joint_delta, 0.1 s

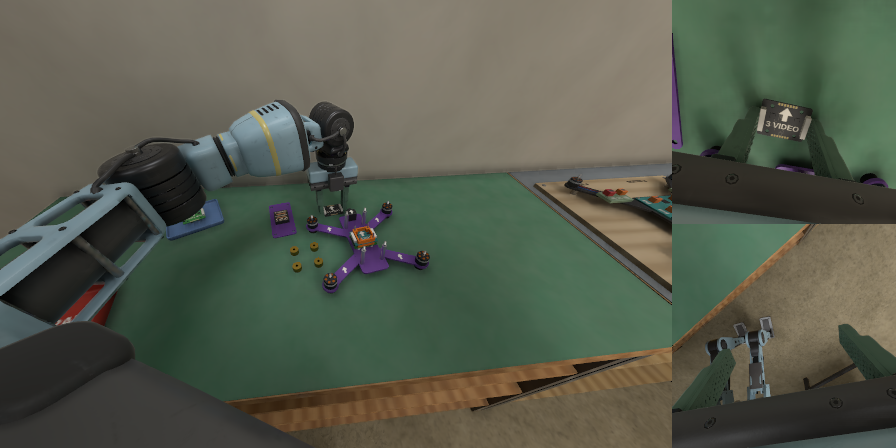R joints 27 122 29 122 128 -90 42, 365 -339 206, 0 0 -100, 0 -100 0, 110. L joints 120 24 -83 64 -95 94 -105, 646 185 14, 0 0 -100, 57 -82 0, 50. Torso joints 330. Base. Head 19 44. Camera 217 27 384, 68 24 -69, 33 -95 0

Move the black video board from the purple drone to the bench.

L500500500500500500500511 B500500500
